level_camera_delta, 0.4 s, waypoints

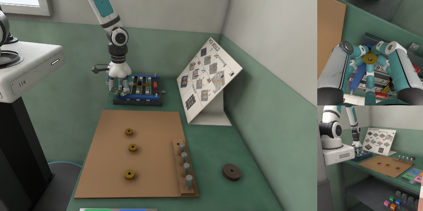R -145 445 747, 0 100 0, 50 0 87, 23, tips 0 -19 145, 18 -7 145, 12 16 145, -12 16 145, -18 -7 145. Base. Camera 502, 4 56 83, 100 -8 0

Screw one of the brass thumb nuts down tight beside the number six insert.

R501498501500598500486t500516491i477510484m485480484r513479485l522508486 B500500500
